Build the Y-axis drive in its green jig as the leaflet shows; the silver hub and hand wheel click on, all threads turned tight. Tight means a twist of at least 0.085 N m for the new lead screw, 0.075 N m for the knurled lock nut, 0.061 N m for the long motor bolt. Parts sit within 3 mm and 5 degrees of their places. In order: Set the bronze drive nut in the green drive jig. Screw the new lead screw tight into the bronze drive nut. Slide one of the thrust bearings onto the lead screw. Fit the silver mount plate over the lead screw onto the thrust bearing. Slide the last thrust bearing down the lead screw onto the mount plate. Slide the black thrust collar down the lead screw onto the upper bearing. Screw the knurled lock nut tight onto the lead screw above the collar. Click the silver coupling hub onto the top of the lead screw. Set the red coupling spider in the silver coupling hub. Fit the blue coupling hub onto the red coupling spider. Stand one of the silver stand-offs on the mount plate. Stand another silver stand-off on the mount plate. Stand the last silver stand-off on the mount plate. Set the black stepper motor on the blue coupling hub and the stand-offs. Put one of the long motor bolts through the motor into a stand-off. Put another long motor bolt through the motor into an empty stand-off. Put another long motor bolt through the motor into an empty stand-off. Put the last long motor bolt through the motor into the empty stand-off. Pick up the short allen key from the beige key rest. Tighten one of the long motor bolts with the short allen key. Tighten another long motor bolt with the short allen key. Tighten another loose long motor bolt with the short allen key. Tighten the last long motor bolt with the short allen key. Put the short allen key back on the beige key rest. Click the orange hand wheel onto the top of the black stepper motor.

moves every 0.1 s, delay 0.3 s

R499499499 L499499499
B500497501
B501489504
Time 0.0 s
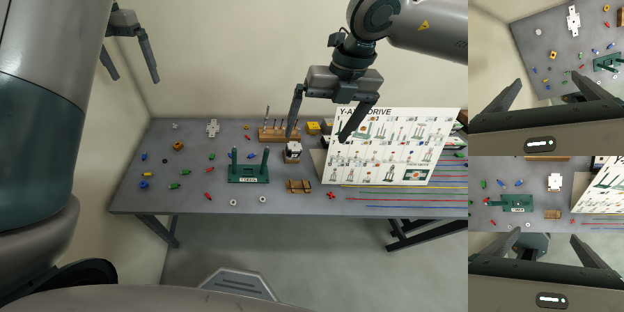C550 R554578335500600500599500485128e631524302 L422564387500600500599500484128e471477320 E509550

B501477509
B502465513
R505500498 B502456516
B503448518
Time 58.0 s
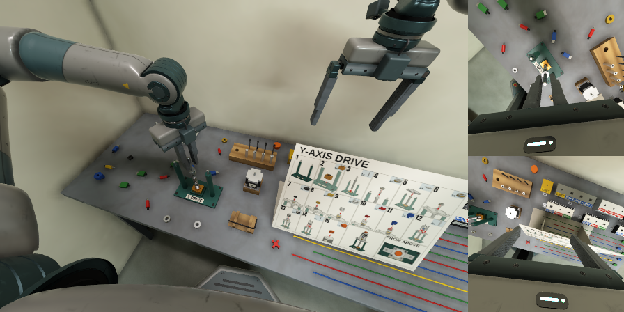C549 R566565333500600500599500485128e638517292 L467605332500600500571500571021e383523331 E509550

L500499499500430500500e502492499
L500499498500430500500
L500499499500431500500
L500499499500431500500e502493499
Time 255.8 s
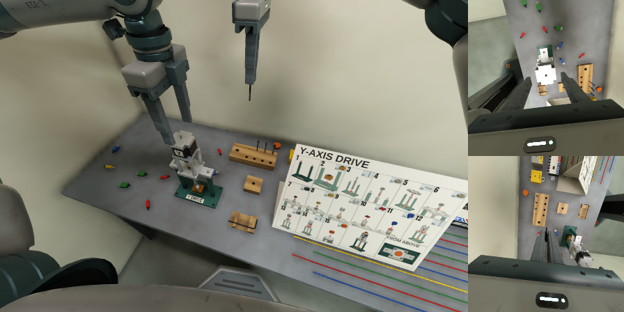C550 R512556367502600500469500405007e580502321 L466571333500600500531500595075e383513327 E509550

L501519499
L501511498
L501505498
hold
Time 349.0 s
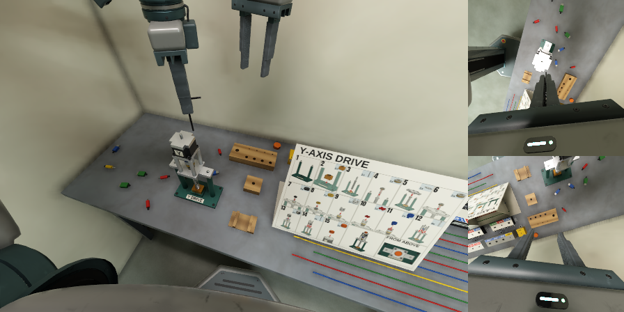C549 R514551373500600500428500569060e571479308 L473559336500600500479500598003e391486317 E509550

L501504498e501501501
hold
hold
hold
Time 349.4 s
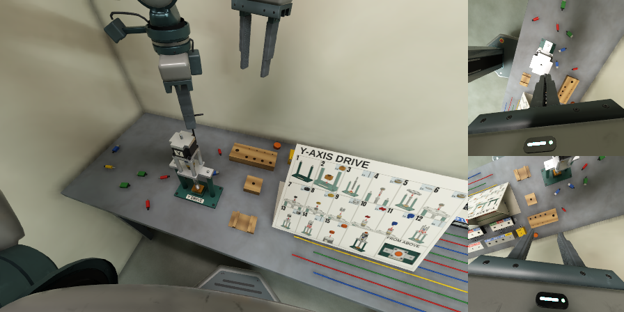C550 R514551373500600500428500569060e571479308 L473569336500600500479500598003e391490319 E509550

L501502499
L501504499
hold
hold
L500501499
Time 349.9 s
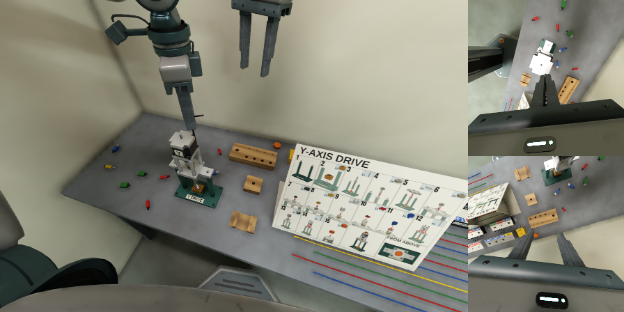C550 R514551373500600500428500569060e571479308 L473569336500600500479500598003e391490319 E509550

L500502499
L500503499
L501503499
hold
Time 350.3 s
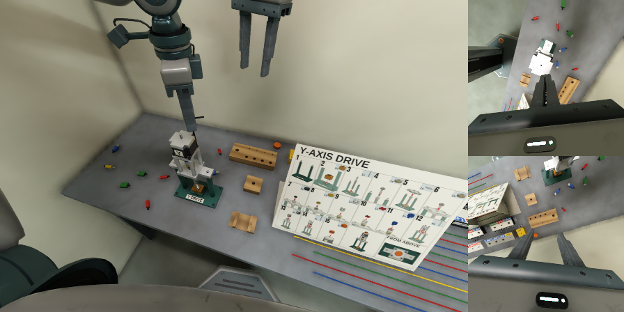C550 R514551373500600500428500569060e571479308 L473571336500600500479500598003e391490320 E509550

hold
hold
L501501499500507500500
L501501499500513500500
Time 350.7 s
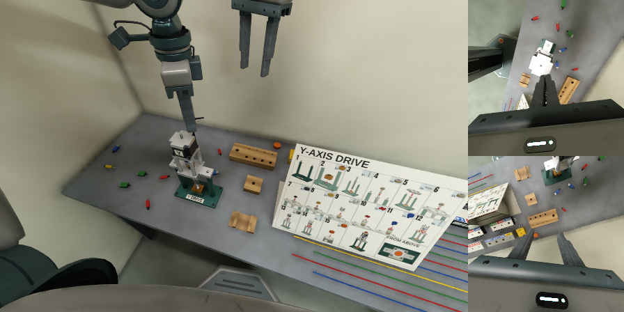C549 R514551373500600500428500569060e571479308 L473571337500600500479500598003e391490320 E509550

L501500499500518499500
L501500499500520499500
L501500499500521500500e499506505
L501500499500521500500
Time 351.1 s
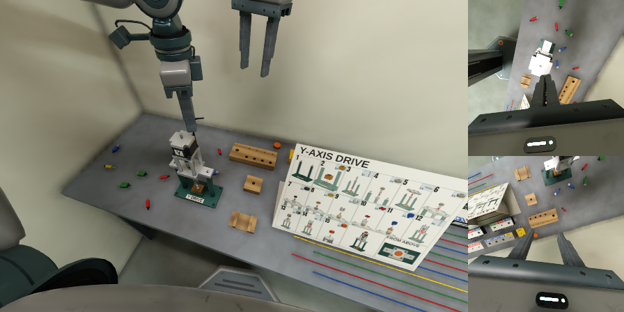C549 R514551373500600500428500569060e571479308 L473571337499600500486500599003e391491321 E509550

L501500499500521500500
L501500499500520500500
L501500499501520500500
L501500499501520500500
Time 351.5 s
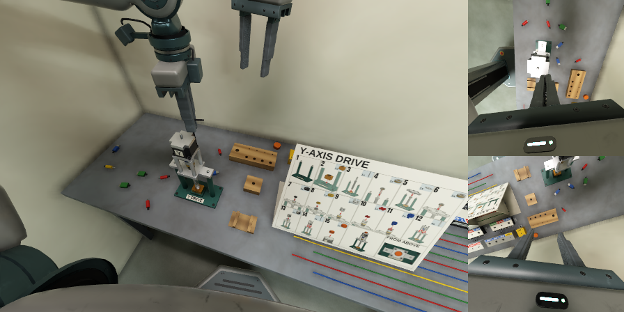C550 R514551373500600500428500569060e571479308 L473571336500600500506500600003e390494322 E509550

L501500499500520500500e501506504
L501500500500520500500
L501500500500520500500
L501500499500521500500
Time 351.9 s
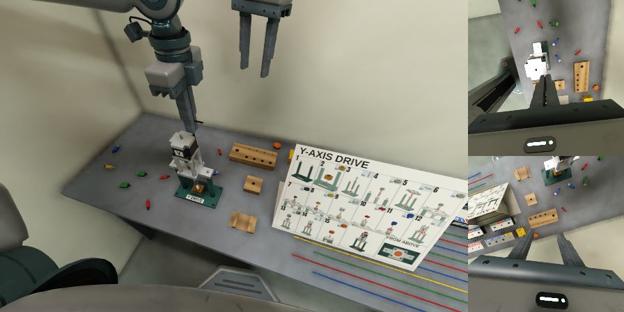C550 R514551373500600500428500569060e571479308 L473572336500600500533500594003e390496323 E509550

L501500499500521500500
L501500499500520500500
L501500499501520500500e501505503
L501500499501518500500
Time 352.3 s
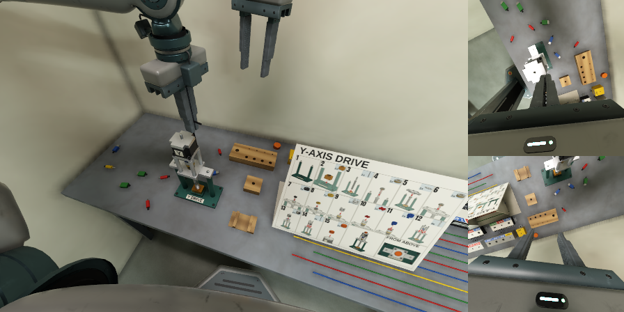C549 R514551373500600500428500569060e571479308 L473572337500600500555500583003e390498324 E509550

L501501499
L501502499500502500500
hold
L500502499500497500500
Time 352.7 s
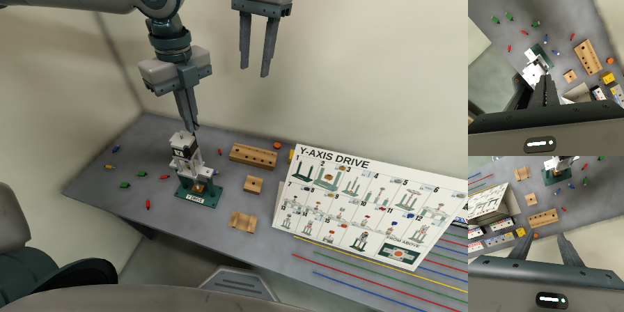C550 R514551373500600500428500569060e571479308 L473571337500600500573500568003e389500325 E509550

hold
hold
hold
L501500499
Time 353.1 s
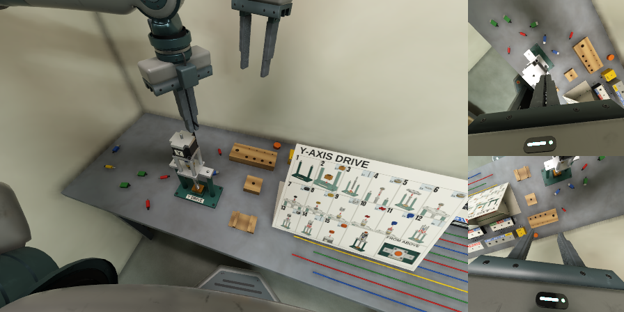C549 R514551373500600500428500569060e571479308 L473572337500600500575500566003e389500325 E509550

L501498499
L501497499
hold
L501498499
L501500498
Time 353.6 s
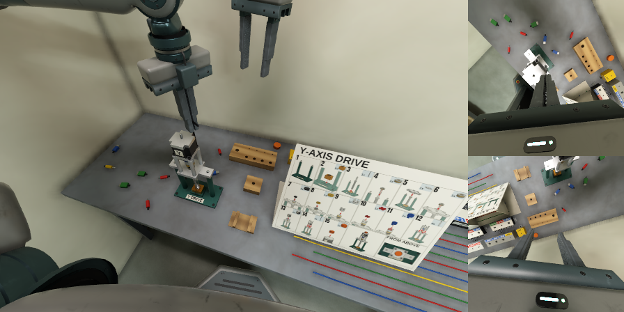C550 R514551373500600500428500569060e571479308 L473571337500600500574500567003e389500325 E509550

L501502498
L501503499
L500502499
hold
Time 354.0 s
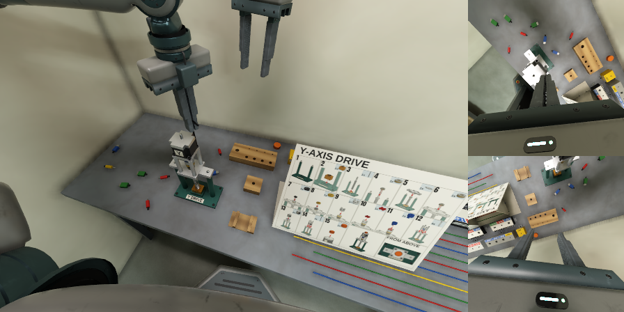C550 R514551373500600500428500569060e571479308 L473571337500600500574500567003e389500325 E509550

hold
L501501499500507501500
L501500499500514501500
L501500499500519501500
L501500499500520500500e501505503
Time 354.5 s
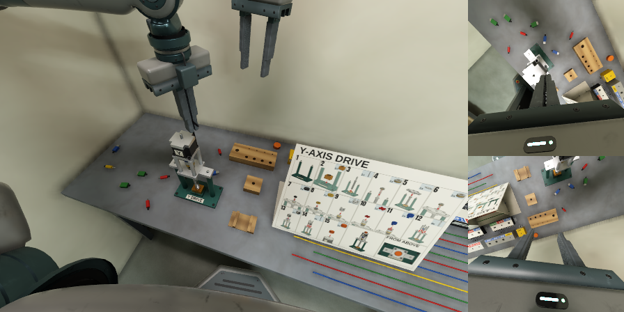C549 R514551373499600500428500569060e571479308 L473572337501600500574499567003e389500325 E509550

L501500499500520500500
L501500499500520500500
L501500499501520500500
L501500499500521500500
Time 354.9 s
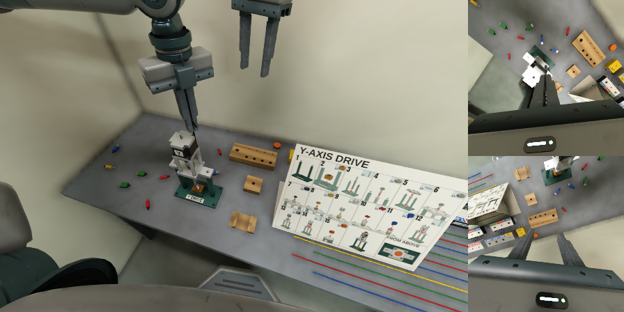C550 R514551373500600500428500569060e571479308 L474571337500600500585500552003e390501326 E509550

L501500499500521500500
L501500499500521500500e501505504
L501500499500520500500
L501500499501520500500
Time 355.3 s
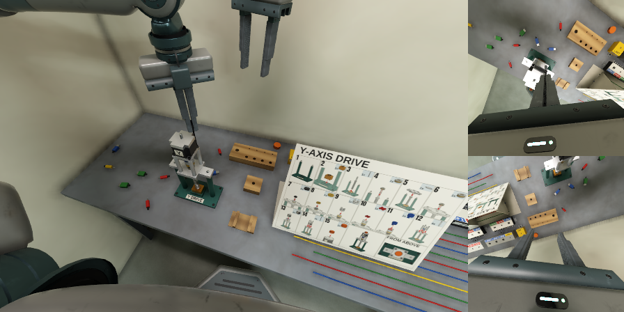C550 R514551373500600500428500569060e571479308 L474571337500600500594500533003e389503327 E509550

L501500499501520500500
L501500499500520500500
L501500499500520501500
L501500499500520501500
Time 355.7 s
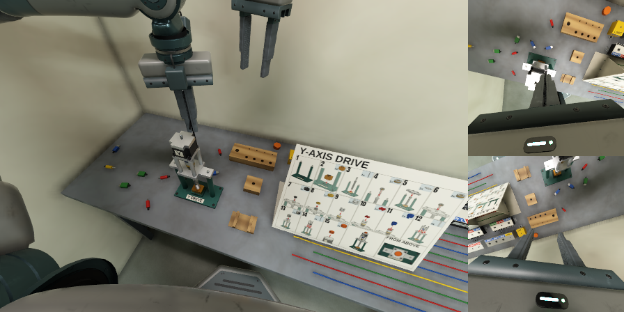C549 R514551373500600500428500569060e571479308 L474572337500600500600500506003e389505328 E509550

L501500499501521500500e501504502
L501500499501519500500
L500501499500511500500
L500501499500502500500
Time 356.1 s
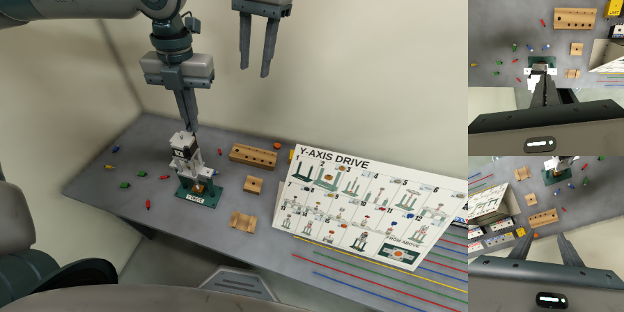C550 R514551373500600500428500569060e571479308 L474572337500600500598500482003e390507329 E509550

L500501499500497501500
hold
hold
hold
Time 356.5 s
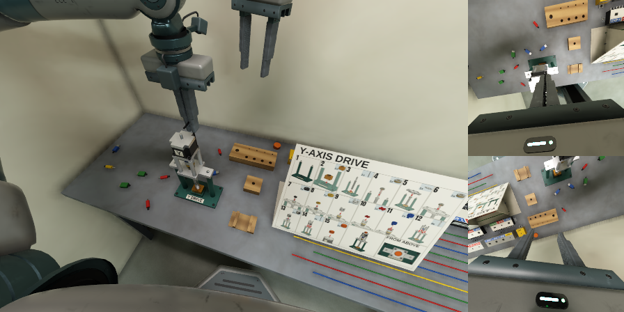C549 R514551373500600500428500569060e571479308 L474572337501600500594499467003e389508329 E509550

L500499499
L500497499
hold
hold
L501499498
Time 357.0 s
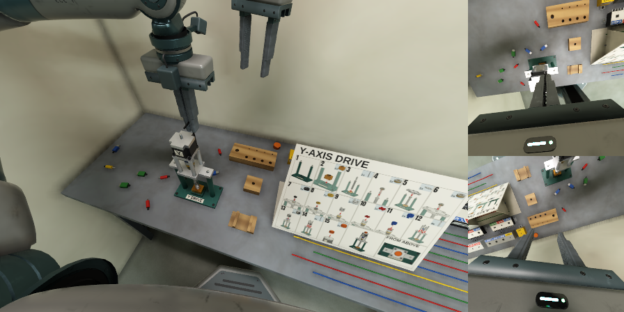C549 R514551373500600500428500569060e570479308 L474572337500600500595500469003e389508329 E509550

L501500498
L501502499
L501503499
hold
hold
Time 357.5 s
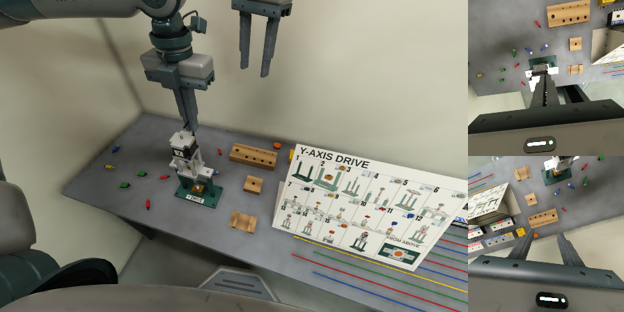C550 R514551373500600500428500569060e571479308 L474571337500600500595500469003e390507329 E509550

L501500499
L501498499
L502498499
hold
L502499499
L502500499
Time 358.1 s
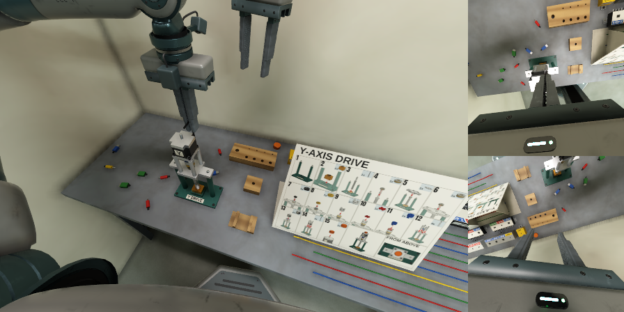C549 R514551373500600500428500569060e571479308 L474571337500600500595500469003e390508329 E509550

L502501499
L501502499
L501502499
hold
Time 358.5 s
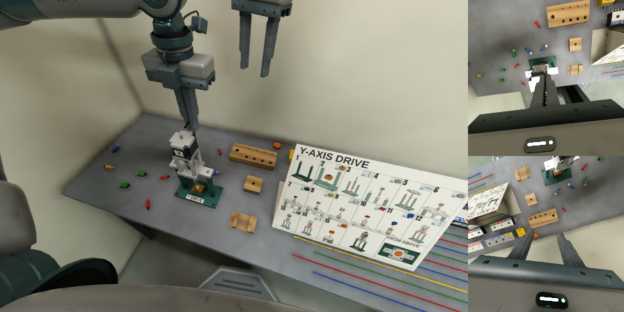C550 R514551373500600500428500569060e571479308 L474571337500600500595500469003e390508329 E509550

hold
L501494498
L501483498
L501464499e501484493
L501451498e503476490
L501453498500497500500
L500466497500490500500
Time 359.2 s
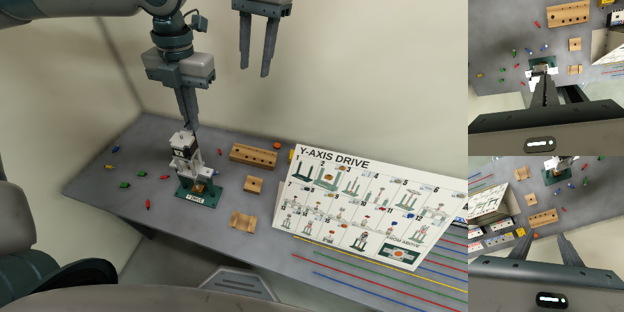C550 R514551373500600499428500569060e571479308 L474570337500600500595500469003e390507329 E509550

L500481498500473500500
L500490499500455500500e501483490
L500494499500442500500e501480488
L501495498500435500500e501478486
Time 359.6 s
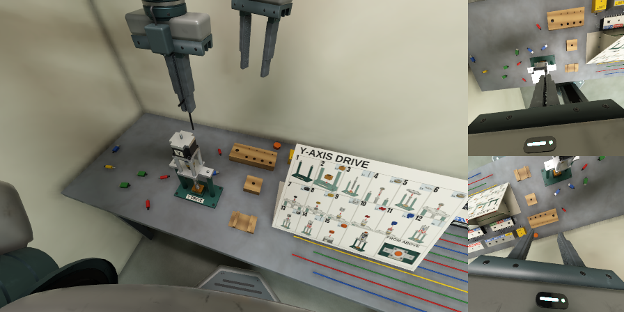C549 R514551373500600500428500569060e571479308 L474556337500600500596500471003e391499326 E509550

L501495498501432500500e501478485
L500496498501431500500e502478485
L500497498500431500500e503479485
L500497498500431500500
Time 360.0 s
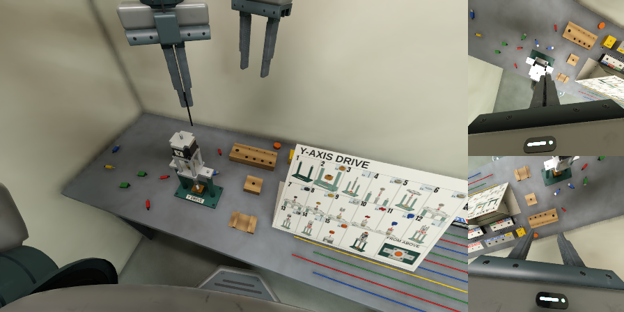C550 R514551373500600499428500569060e571479308 L474553337500600500594500533003e391493321 E509550

L500497498500434500500e505479484
L500498498500440500500
L500503498500457500500
L501511498500474500500
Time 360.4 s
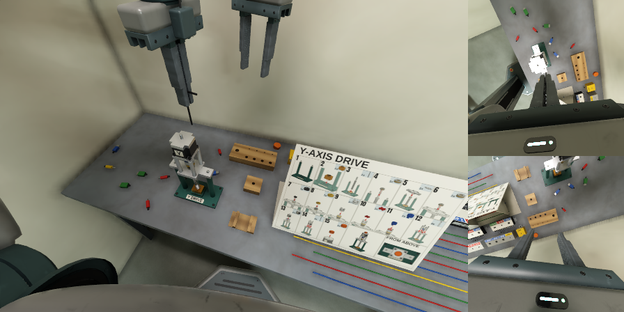C550 R514551373500600500428500569060e571479308 L474552337500600500539500592003e391485316 E509550

L501528499500488500500e502505506
L501541499
L500542499
L501534498
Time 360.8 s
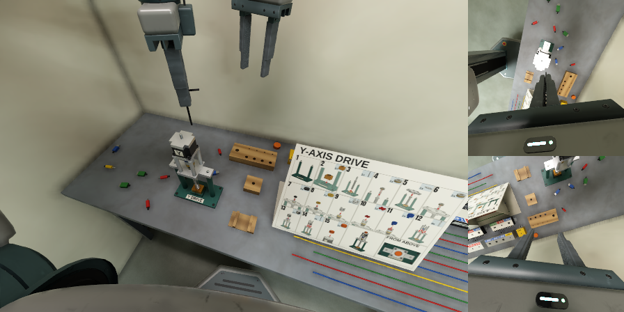C549 R514551373500600500428500569060e571479308 L473552336500600500486500599003e392480312 E509550

L501521498501500500500
L501511498
hold
hold
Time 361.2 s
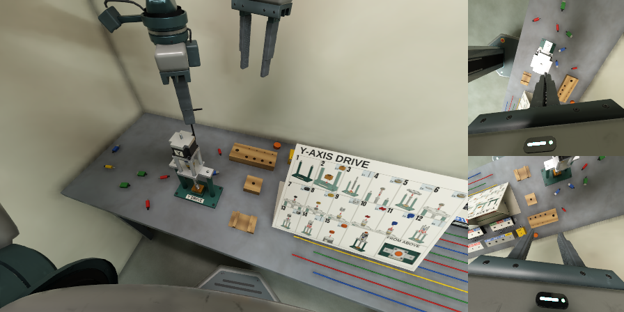C550 R514551373500600499428500569060e571479308 L473566336500600499479501598003e392484315 E509550

hold
L501502499
L501504499
L501504498
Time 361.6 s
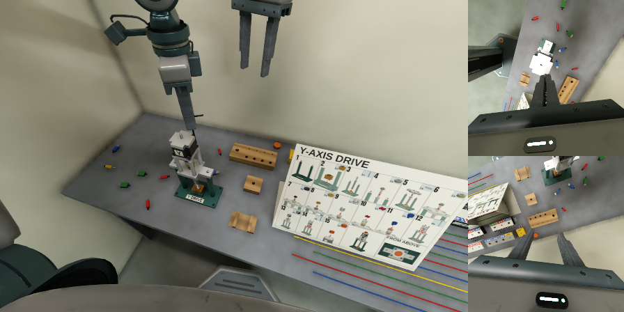C550 R514551373500600500428500569060e571479308 L473569336500600500479500598003e392485316 E509550

hold
L501501498
L501501499
L501503499
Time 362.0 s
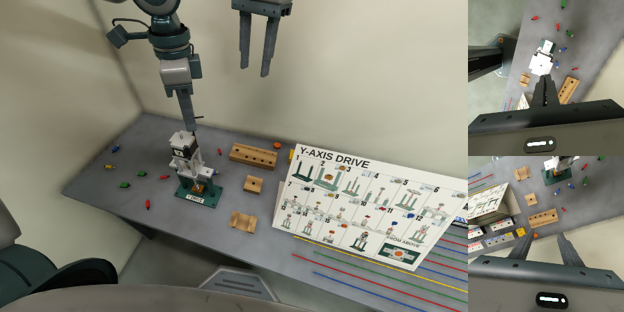C550 R514551373500600500428500569060e571479308 L473571336500600500479500598003e392485317 E509550

L501503499
hold
hold
L501501499500507500500
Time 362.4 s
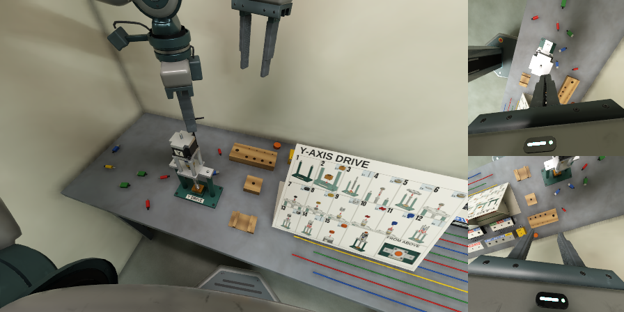C550 R514551373500600500428500569060e571479308 L473571336500600500479500598003e392486317 E509550

L501500499500514500500e501504504
L501500499500519500500
L501500499500520500500
L501500499500520500500
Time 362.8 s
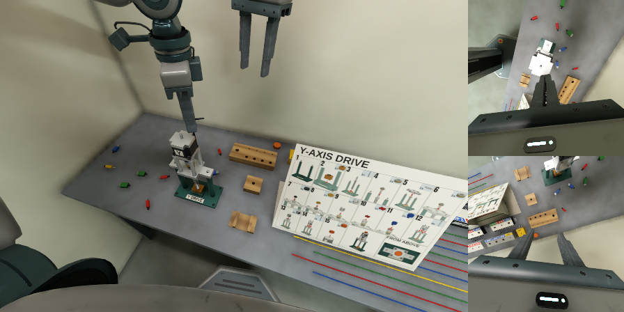C549 R514551373500600500428500569060e571479308 L473572336500600500483500599003e392486318 E509550

L501499499500520500500
L501499499500520500500
L501499499500520500500e500506504
L501499499500520500500
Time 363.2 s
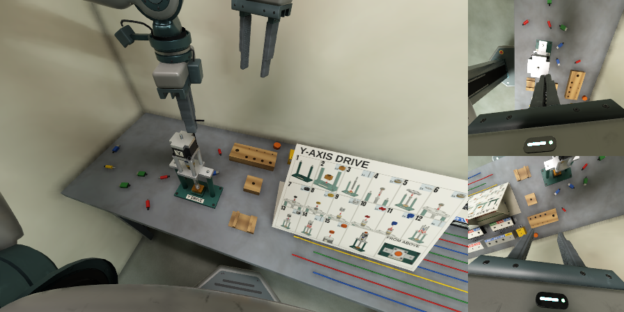C550 R514551373500600500428500569060e571479308 L473572336500600500507500600003e392488319 E509550

L501499499500521500500
L501499499500521500500
L501499499500520500500
L501499499500520500500
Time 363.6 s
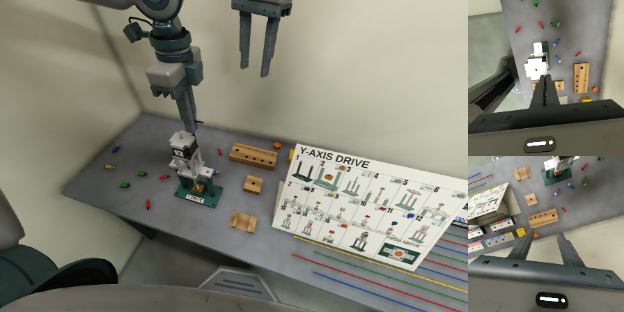C550 R514551373500600500428500569060e571479308 L473572336500600500530500595003e391490320 E509550

L501499499500520500500
L501499499500520500500e500505504
L501499499500520500500
L501499499500520500500
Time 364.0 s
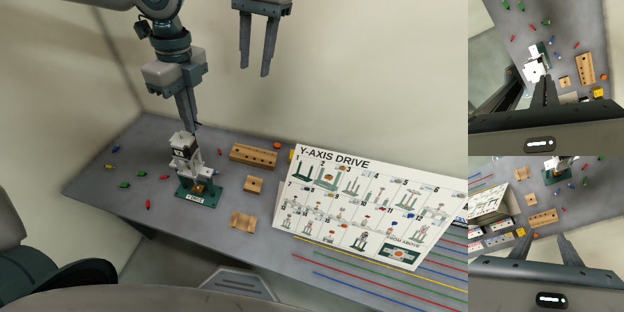C550 R514551373500600500428500569060e571479308 L473572337500600500553500585003e391493321 E509550

L501499499501519500500
L501500499501510500500
L501500499500502500500
L501500499500497500500
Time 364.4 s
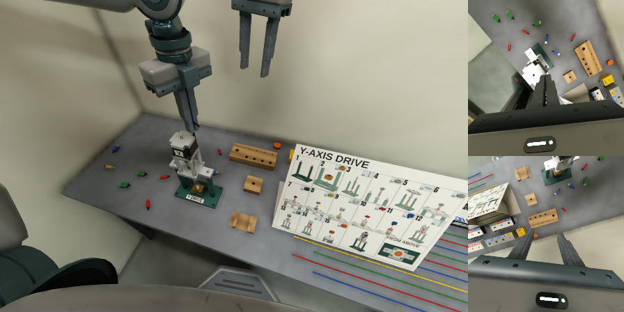C550 R514551373500600500428500569060e571479308 L473572337500600500570500572003e390495322 E509550

hold
hold
hold
hold
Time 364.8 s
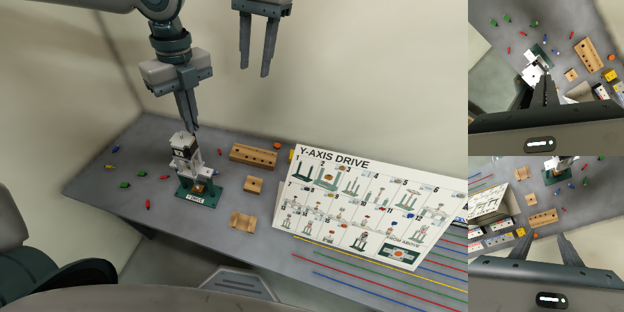C550 R514551373500600500428500569060e571479308 L473572337500600500575500567003e390496323 E509550

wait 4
L502499499500521500500e502505504
L502499499500541500500
L502499499500556500500e500516510
L502499499500560500500
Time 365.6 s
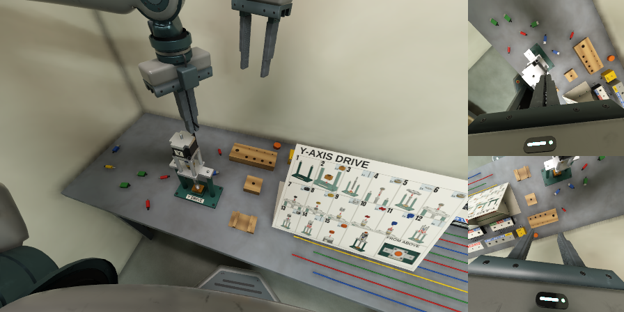C550 R514551373500600500428500569060e571479308 L474572337500600500575500566003e390496323 E509550

L502499499500562500500e500518510
L502499499500562499500
L502499499500562499500e500517508
L502499498500562499500
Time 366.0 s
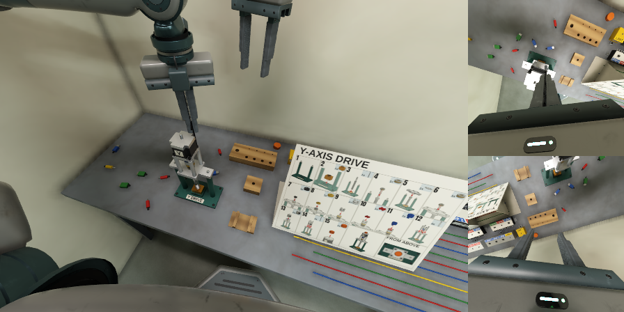C550 R514551373500600500428500569060e571479308 L474572337500600500600500508003e390500326 E509550

L502499498501562500500e501515508
L502499498501560500500
L502499498500550500500
L502499499500537500500e501510505
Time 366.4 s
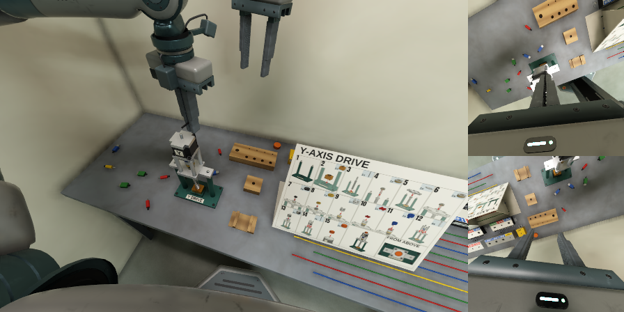C550 R514551373500600500428500569060e571479308 L474572337500600499579500438003e390506328 E509550

L501499499500522499500
L501498499
L501495498
L501492499501497500500
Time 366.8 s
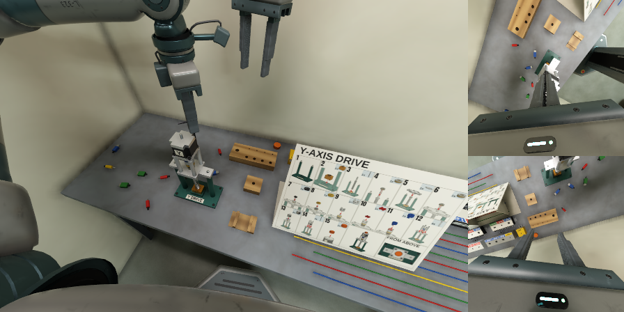C550 R514551373500600500428500569060e571479308 L474572336499600500534500406003e391510331 E509550

L502492499501476500500
L501495499500453501500e501486495
L501498499500437500500e501483493
L500499499500431500500
